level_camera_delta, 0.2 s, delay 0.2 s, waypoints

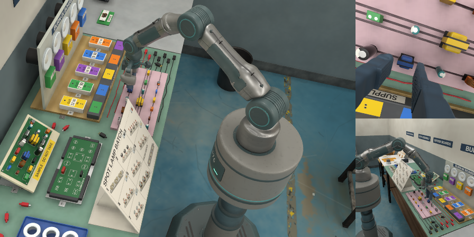R -6 1457 1543, 0 100 1, -14 0 -99, 36. Base. Camera 1523, 11 73 68, 99 -15 0

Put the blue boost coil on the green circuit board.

R499527500500501500500 B501501500
